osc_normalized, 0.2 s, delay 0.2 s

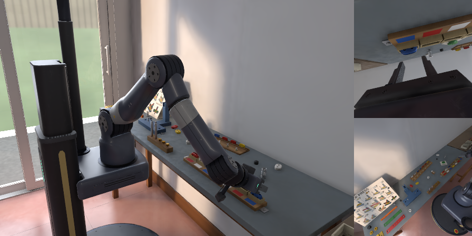R 364 -481 69, 83 9 -56, -12 99 -2, 48. Base. Camera -295 -988 570, 52 79 -32, 84 -55 2

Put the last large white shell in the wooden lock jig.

[0.211, 0.087, 0.020, -0.182, 0.281, 0.335, -0.12, 0.000, 0.000, 0.000]
